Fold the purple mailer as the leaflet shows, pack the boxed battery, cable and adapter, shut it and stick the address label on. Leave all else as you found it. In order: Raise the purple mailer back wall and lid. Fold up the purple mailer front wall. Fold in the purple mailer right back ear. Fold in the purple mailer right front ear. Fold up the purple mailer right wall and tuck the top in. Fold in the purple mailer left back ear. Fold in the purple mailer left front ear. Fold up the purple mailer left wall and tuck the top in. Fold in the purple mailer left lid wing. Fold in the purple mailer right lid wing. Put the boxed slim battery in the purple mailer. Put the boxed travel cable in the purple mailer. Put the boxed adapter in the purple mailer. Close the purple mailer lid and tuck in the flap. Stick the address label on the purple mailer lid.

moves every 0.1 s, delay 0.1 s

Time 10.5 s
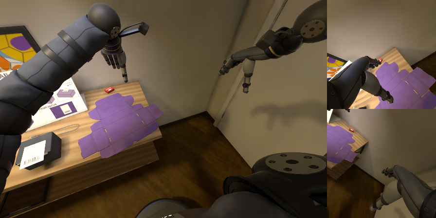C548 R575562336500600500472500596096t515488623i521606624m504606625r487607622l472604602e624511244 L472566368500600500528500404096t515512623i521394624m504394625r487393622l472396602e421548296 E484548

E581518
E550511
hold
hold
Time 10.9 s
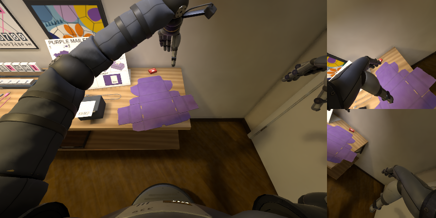C551 R601560313500600500498500600096t515488623i521606624m504606625r487607622l472604602e624509211 L511564371500600500502500400096t515512623i521394624m504394625r487393622l472396602e442547316 E499552

hold
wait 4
R500500501
R501500503501499500500
R503500507502499501500e506508504
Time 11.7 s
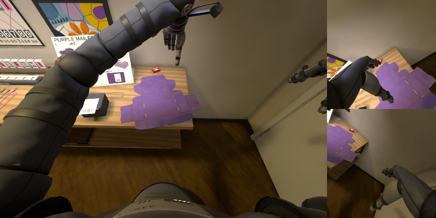C552 R602560311500600500500500600096t515488623i521606624m504606625r487607622l472604602e624509210 L513564371500600500500500400096t515512623i521394624m504394625r487393622l472396602e444547317 E500552

R504500510503498501500e510514506
R505501513503497502500e512516509
R506502517504497502500e513518512
R506503520505497502500e514522514
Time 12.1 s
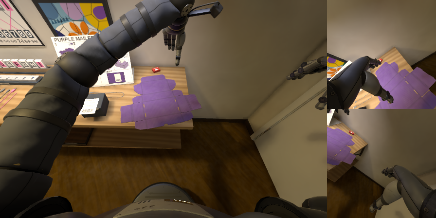C552 R604561316498600504497496600096t515488623i521606624m504606625r487607622l472604602e627515212 L513564371500600500500500400096t515512623i521394624m504394625r487393622l472396602e444547317 E500552

R507503522505497502500e514526517
R507505525505497502500e514528521
R507507529506496503500e514532523
R506509532507496503500e513536526
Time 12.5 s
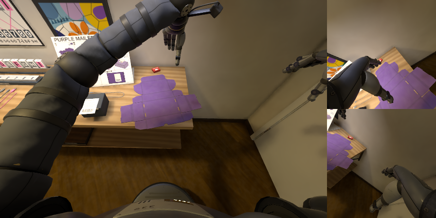C552 R607562325494599511493489599096t515488623i521606624m504606625r487607622l472604602e634525220 L513564371500600500500500400096t515512623i521394624m504394625r487393622l472396602e444547317 E500552

R504512534506496503500e511538529
R501514536506496502500e508538533
R498517538506496502500e504539535
R493520540505495503500e500539538
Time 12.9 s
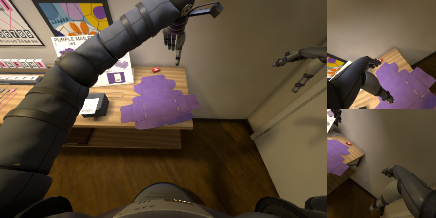C552 R608568343488597520486478597096t515488623i521606624m504606625r487607622l472604602e639546237 L513564371500600500500500400096t515512623i521394624m504394625r487393622l472396602e444547317 E500552

R489523541504495503500e496540541
R485523543504495502500e491539543
R479525543504495501500
R472526542503495501500
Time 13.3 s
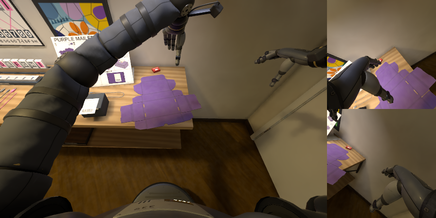C552 R604576359483596524481473594096t515488623i521606624m504606625r487607622l472604602e637559251 L513564371500600500500500400096t515512623i521394624m504394625r487393622l472396602e444547317 E500552

R467527541503494500500
R461526540502494500500e473531543
R456525538502494500500e469529542
R452524534502493499500e466526539
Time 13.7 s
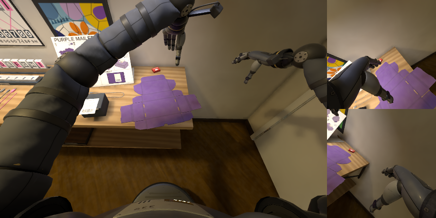C552 R590588377480595525472470591096t515488623i521606624m504606625r487607622l472604602e627574270 L513564371500600500500500400096t515512623i521394624m504394625r487393622l472396602e444547317 E500552

R449522531501493498500e464521536
R447520527501493498500e463517534
R445518523501492497500e463514530
R446515519501492497500e463511527
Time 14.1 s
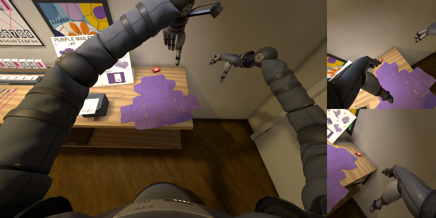C552 R565599392479595523460470587096t515488623i521606624m504606625r487607622l472604602e607584290 L513564371500600500500500400096t515512623i521394624m504394625r487393622l472396602e444547317 E500552

R447513516501493497500e463509524
R450510512501494497500e465507520
R453509509501494497500e468505517
R457507507501494497500e471503514
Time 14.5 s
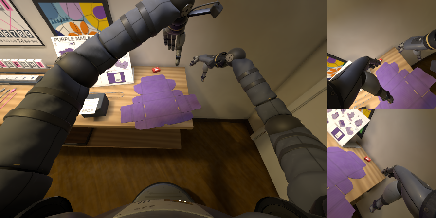C552 R543605398481596522450471582096t515488623i521606624m504606625r487607622l472604602e592587299 L513564371500600500500500400096t515512623i521394624m504394625r487393622l472396602e444547317 E500552

R462505505501494498500e475502511
R469503503501495498500e479501508
R475503501501497498500e483501506
R482502500501498499500e488501504
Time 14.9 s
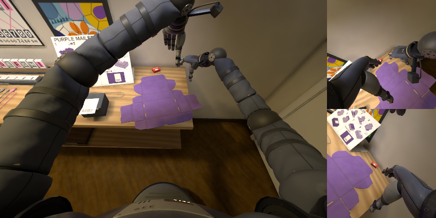C552 R528607400482596521443472577096t515488623i521606624m504606625r487607622l472604602e584588303 L513564371500600500500500400096t515512623i521394624m504394625r487393622l472396602e444547317 E500552

R489501500501498499500e493501503
R495500500
R499500500500500500500
hold
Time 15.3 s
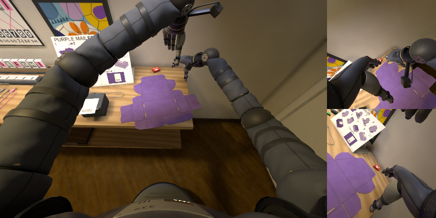C552 R523607400483596522441472576096t515488623i521606624m504606625r487607622l472604602e580588304 L513564371500600500500500400096t515512623i521394624m504394625r487393622l472396602e444547317 E500552

hold
R500500500t500501500i500499500m500499500r500499500 L499501500t500499500i500501500m500501500r500501500
R499501501t500509501i500491501m500491500r500491500l500493504 L493507502501501500500t500491501i500509501m500509500r500509500l500507504
R498503501t500511501i500487501m500488500r500488500l500491505 L484515505502502500500t500489501i500513501m500512500r500512500l500509505
R497505502t500515501i500486501m500488500r500488500l501491504 L473525509504503499500t500485501i500514501m500512500r500512500l501509504
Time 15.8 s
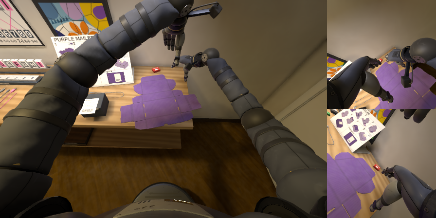C552 R523607401483596522441472576096t515491624i521603625m504604625r488604622l472603603e580588304 L512565371500600501500501400096t515509624i521397625m504396625r488396622l472397603e442548317 E500552

R497506502t500513500i500488500m500488500r500488500l501490504 L464532512505503499500t500487500i500512500m500512500r500512500l501510504
R496506502t500513500i500489500m500488500r500488500l500492503 L461536512505504499500t500487500i500512500m500512500r500512500l500508503
R496507502t500513500i500489500m500488500r500488500l500487502 L461537513506504499500t500487500i500511500m500512500r500512500l500512502
R497507503t500512500i500489500m500488500r500488500l500487500 L460538513506504500500t500488500i500511500m500512500r500512500l500513500e458523485
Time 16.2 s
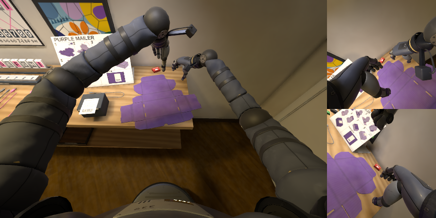C552 R522610401483596522441472576064t515508624i521585626m504588625r488588622l472590609e579588304 L498578376501600507495507400064t515492624i521415626m504412625r488412622l472410609e427558315 E500552

R497507503t500504500i500498500m500499500r500494500l500494499 L460538513506504500500t500496500i500502500m500501500r500506500l500507499
R496507503t501517497i500492499m500496499r500495500l500496499 L460538513506505499500t501483497i500509499m500504499r500506500l500504499
R497507502t500502500i500497500m500496500r500497500 L460538512505505499500t500498500i500502500m500504500r500503500
R497506502t501511498i500491499m500494499 L460538513505504499500t501489498i500509499m500506499
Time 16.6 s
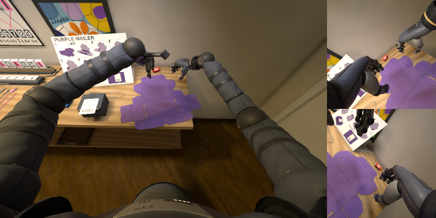C552 R520613403483596522441472576044t515519624i521577625m504580625r488577622l472579609e576589305 L481595382502599516488516402044t515481624i521423625m504420625r488423622l472421609e410569307 E500552

R497507503t499494501i500501500m500498500 L461538513506504499500t499506501i500499500m500502500
R497510503m500499500 L463538512506504499500m500501500e477515479
R496512503 L467537512505503500500e483511483
R497519503 L478536509503502500500
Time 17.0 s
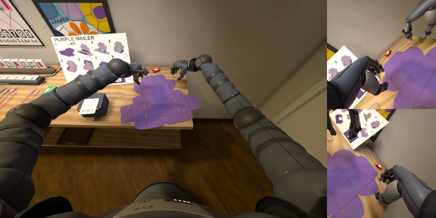C552 R519617404483596522441472576037t515522624i521573625m504575625r488575622l473577609e574589305 L464612388505597524482524405037t515478624i521428625m504425625r488425622l473423609e398577298 E500552

R498525503 L488534506502501500500
R499524502 L496528504
R499517501 L500519503
R499508500 L501509501
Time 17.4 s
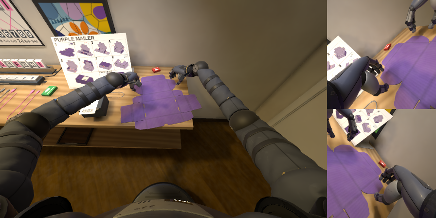C552 R518626405483596522441473576040t515519624i521574625m504574625r488575622l473577609e571591304 L458626391505596527480527406040t515481624i521426625m504426625r488425622l473423609e397582294 E500552

R500503500
R500500500
hold
hold
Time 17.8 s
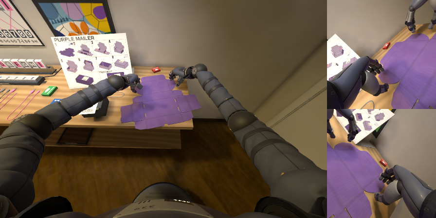C552 R517628405483596522441472576040t515519624i521574625m504574625r488575622l473577609e570592304 L458629392505596527480527406040t515481624i521426625m504426625r488425622l473423609e398583294 E500552

hold
R500502500 L499502500
R500505501 L499505501500500499500
R499509501 L499509501
R499511501 L499510501
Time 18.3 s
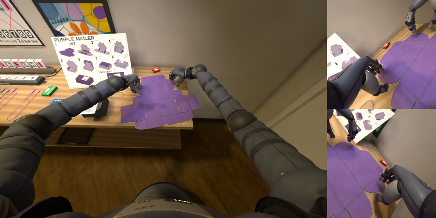C552 R517630406483596522441472576040t515519624i521574625m504574625r488575622l473577609e569592304 L457631392506596527480527406040t515481624i521426625m504426625r488425622l473423609e398584294 E500552

R499510501 L500509501
R499506501 L500506500
L500503500
hold
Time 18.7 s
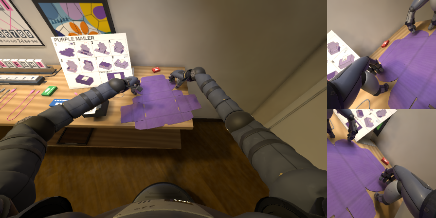C552 R517634406483596522441472576040t515519624i521574625m504574625r488575622l473577609e568593304 L457633392506596527480527406040t515481624i521426625m504426625r488425622l473423609e399585294 E500552

R500500500
hold
hold
R500502499 L500502499
R501503499 L500503499
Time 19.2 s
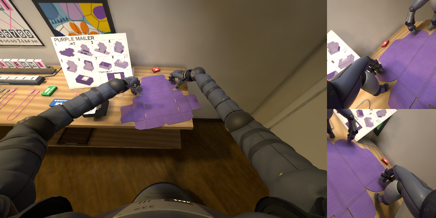C552 R517634406483596522441472576040t515519624i521574625m504574625r488575622l473577609e567593304 L457634392506596527480528406040t515481624i521426625m504426625r488425622l473423609e399586294 E500552

R501503500
R501503500499500500500
L501502501
hold
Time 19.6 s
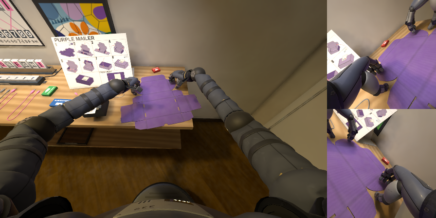C552 R517634406483596521441473576039t515521624i521574625m504574625r488575622l473577609e567593305 L457634392506596527480528406039t515480624i521426625m504426625r488425622l473423609e399586294 E500552

R499502500
R498502499t500498501 L502502500
R496502497t501497501 L505501500
R494502494 L509501498t502501501
R495502490 L512501495
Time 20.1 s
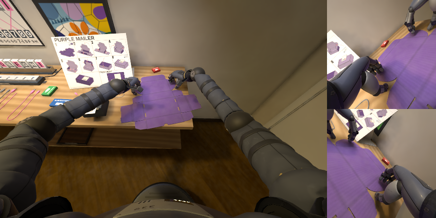C552 R516634406483596521441473576039t514520624i521574625m504574625r488575622l473577609e567593304 L458634392506596527480527406039t514480624i521426625m504426625r488425622l473423609e400586294 E500552

R501502484500502500500 L513501491500502500500
R507502478500505500500t502497500 L514501489500504501500
R513502474500506500500 L515501487500506500500t502503500e497498499
R516501473500507500500 L516501486500507500500
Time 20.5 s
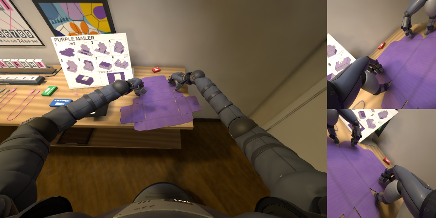C552 R516634399484596522443473578039t515521624i521574625m504574625r488575622l473577609e573598299 L464634389506596527477527407038t515479625i521426625m504426625r488425622l473423609e400587294 E500552

R518501472500507500500t501496500 L515501486500507500500t502504500
R518501472500507500500 L516501486500507500500
R518501472499508500500 L515501487500508500500
R517501473499507500500 L516501487500508500500
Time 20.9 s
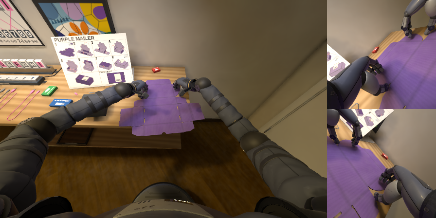C552 R524634388486596524452472583040t516519624i521574625m504574625r488575622l473577609e584606289 L470634383509596526468528409039t515480624i521426625m504426625r488425622l473423609e399587294 E500552

R515501475500506500500t499497501 L514501487500506500500
R512501478500505500500t499498501 L511501487500505499500
R508500484 L505500490
R505497490499501500500t499498500 L500497493500501500500
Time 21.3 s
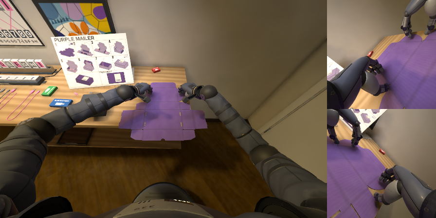C552 R530634376488596525460472588041t516519625i521574625m504574625r488575622l473577609e591611278 L477634377512596525458528413040t516481624i521426625m504426625r488425622l473423609e398587293 E500552

R505489496 L496488498
R506480501t499501499 L494479501t500502500
R506476502 L494477502t499499500
R505480501t500502500 L495480502
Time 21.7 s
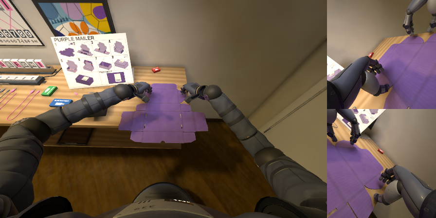C552 R532629375489596525461473588042t515517625i521574625m504574625r488575622l473577609e593609278 L475629376512596525458528413042t517483625i521426625m504426625r488425622l473423609e396585292 E500552

R503489501 L497488501t499498500
R500496501
hold
R500500500
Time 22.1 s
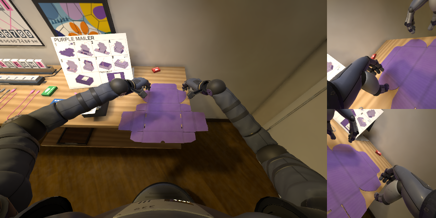C552 R534624375488596525461473588040t515519624i521574625m504574625r488575622l473577609e594607280 L474624376512596525458528414040t516481624i521426625m504426625r488425622l473423609e395582293 E500552

hold
Rt515506500i501511501m500505502r500501500
Rt541527492i502532497m500521503r499512501l499504500
Rt552548477i504554483m500555495r498529500l495513498
Rt537563461i504551476m500568479r496557485l491529490
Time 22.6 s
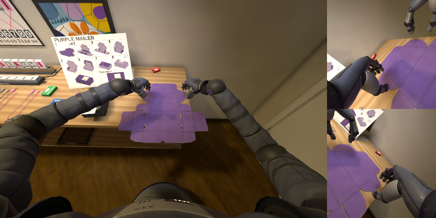C552 R534624375489596525461473588043t532526624i522587626m504581627r487578622l472578609e594607280 L474624376512596525458528414040t516481624i521426625m504426625r488425622l473423609e395582293 E500552

Rt505561455i503534478m500553475r496552480l490538480
Rt488541469i502517486r498532483l493530481
Rt488519486i501505495m500504497r499514488l497514489
Rt493507495i500493505m501495505l499506494
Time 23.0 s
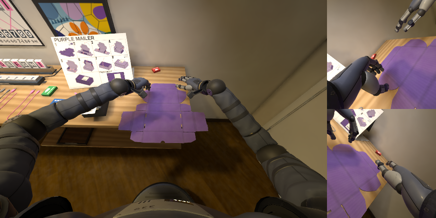C552 R534624375489596525461473588033t565597578i526639601m504650606r483636606l462616592e594607280 L474624376512596525458528414040t516481624i521426625m504426625r488425622l473423609e395582293 E500552

Rt500499501i498470514m501477514r500494504l500499500
Rt501497504i497453509m501455512r502468514l502484509
Ri498455500m500446501r503447509l505464510
Rt504496502i499472495m500458492r503450498l506459503
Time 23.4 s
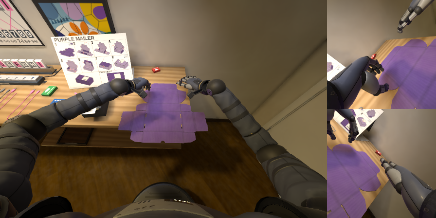C552 R534624375489596525461473588002t560601576i524611613m505626619r483630609l462616591e594607280 L474624376512596525458528414040t516481624i521426625m504426625r488425622l473423609e395582293 E500552

Rr502471493l504468495
Rt503497502i500494497l502483494
Rt502497502i500496497r500496497l501492496
Rl500495503
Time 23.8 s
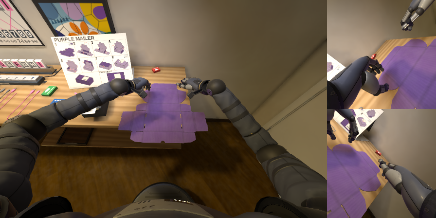C552 R534624375489596525461473588000t564597579i523582606m505584611r487580608l468571592e594607280 L474624376512596525458528414040t516481624i521426625m504426625r488425622l473423609e395582293 E500552

Rl502495503
Rl503495503
Rl501505503
Rl498512502
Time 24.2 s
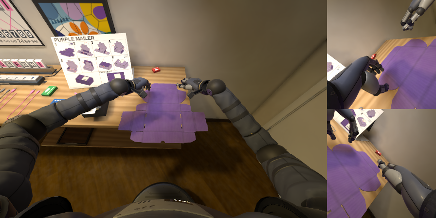C552 R534624375489596525461473588000t564595580i523580605m505584611r486578605l470566595e594607280 L474624376512596525458528414040t516481624i521426625m504426625r488425622l473423609e395582293 E500552

Rl497512502
Rl497513501
Rl498513499
Rl498513499
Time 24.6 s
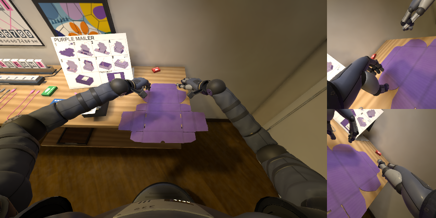C552 R534624375489596525461473588000t564595580i523580605m505584611r486578605l468579598e594607280 L474624376512596525458528414040t516481624i521426625m504426625r488425622l473423609e395582293 E500552

Rl498513497
Rl498510498
Rl498508499
Rl499506500
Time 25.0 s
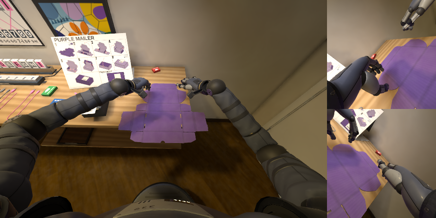C552 R534624375489596525461473588000t564595580i523580605m505584611r486578605l465595596e594607280 L474624376512596525458528414040t516481624i521426625m504426625r488425622l473423609e395582293 E500552

R499500501500501500500l499505500 L500500499t499504500i500495500m500495500r500496500l500496500
R494501506500503500500l499505499 L499500491t499505500i500494500r500495500e494498496
R488502512499504499500l499505499 L499500479501500499500e489500490
R479504521498507499500l499505499 L498500466501499499500t500502500i500498500
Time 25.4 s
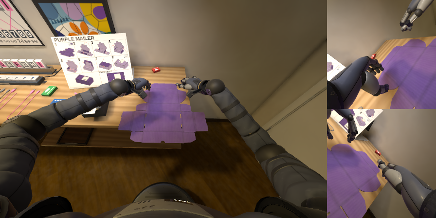C552 R532624377489596525463473589000t564595580i523580605m505584611r486578605l463604595e590608283 L474624373512596525458528414048t515485625i521422625m504421625r488421622l473419609e392582291 E500552

R472505528497510499500l499505499 L497500455501498499500
R469505532497512499500l499505499 L496501449501498499500
R469505533497512499500l499505498 L497501447502499499500
R469506533497512499500l499505498 L497501447502499499500e482503474
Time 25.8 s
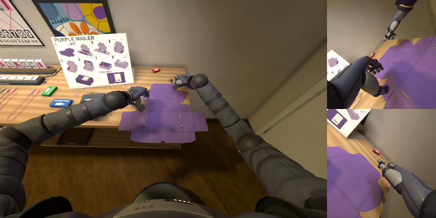C552 R522626387493597521474478594000t564595580i523580605m505584611r486578605l462610594e577607291 L473624357513595527460530413050t515486624i521421625m504421625r488420622l473419609e386585282 E500552

R469506533497512499500l499505497 L498501447501499500500
R469506534497512499500l499505497 L498501448501499500500
R469507532497511499500l499505497e452461525 L498502450501499499500
R474510525498509499500l499504497e460459521 L498506459501499499500
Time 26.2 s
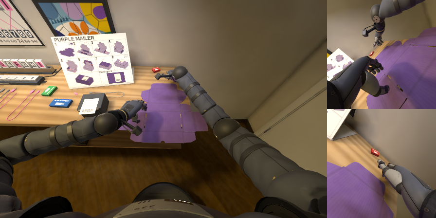C552 R509629402498599516491484598000t564595580i523580605m505584611r486578605l461616590e555597302 L472624334513594531462533414050t515486624i521421625m504421625r488420622l473419609e379587271 E500552

R482514519500507499500l499504496e465462514 L498510471
R490518511500504500500l500503497e473474507 L500516485
R496519506e481484501 L501519495
R499515502l500501499e488493500 L501517499
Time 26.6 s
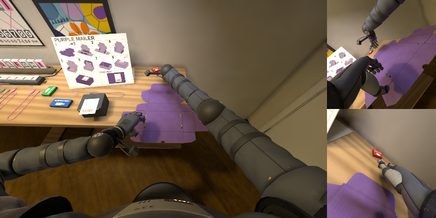C552 R501635410501599514501486599000t564595580i523580605m505584611r486578605l460622586e540581309 L471628321514594532463535414050t515486624i521421625m504421625r488420622l473419609e377589263 E500552

R500508501501500500500e494497501 L500513500
R499503500 L500510499
R500501500 L500507500500499500500
L500504500
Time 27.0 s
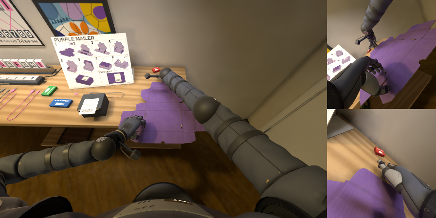C552 R500639411501599514501486599000t564595580i523580605m505584611r486578605l460623585e536579309 L471634320514594532463534414049t515485624i521421625m504421625r488420622l473419609e378591262 E500552

hold
hold
hold
R500499496
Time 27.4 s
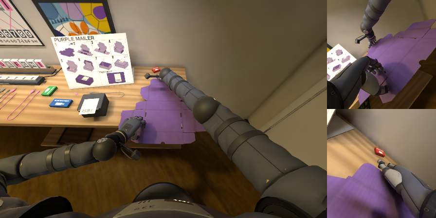C552 R500639411500599514501486599000t564595580i523580605m505584611r486578605l460623585e536579309 L471635320513594532464534413049t515485624i521421625m504421625r488420622l473419609e378592261 E500552

R500499489 Lt501501500
R501499484e531517499 L501498500
R500499482e530511500 L500495501
R500498486e520506500 L496491505498501501500t500501500
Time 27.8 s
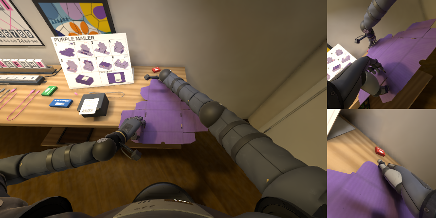C552 R500639407501599515501485599000t564595580i523580605m505584611r486578605l460623585e544585308 L471635320514594532464534413050t515485624i521421625m504421625r488420622l473419609e378592261 E500552

R499498493e510500501 L489490511495501502500
R499498498 L479493521491502505500
L471497530487504507500
L466499536485504507500
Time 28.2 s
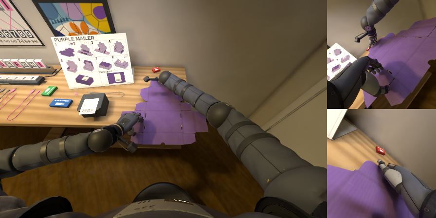C552 R500638403501599515501485599000t564595580i523580605m505584611r486578605l460623585e550586309 L465632327509597522460523411050t515486624i521421625m504421625r488420622l473419609e374582266 E500552

L466500536485504507500
L472503528487503505500
R500499500 L481507519490502504500
R500498499 L490511510
